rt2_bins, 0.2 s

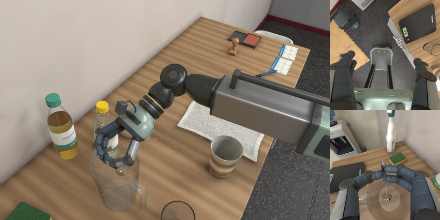R 642 -528 193, 81 30 -51, 33 -94 -4, 2, tips 0 -11 130, 12 8 131, -12 8 131. L 541 -53 325, 0 0 -100, 0 -100 0, 126, tips 0 75 145, 12 -74 147, -12 -74 147. Camera 669 -140 712, -29 -66 -69, -93 36 5

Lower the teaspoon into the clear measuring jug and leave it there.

0 128 129 113 127 129 126 255 128 128 128 128 128 128 128 128 128 128 128 128 128 128 128 0 128 128 128 128 128 128 128 128 128
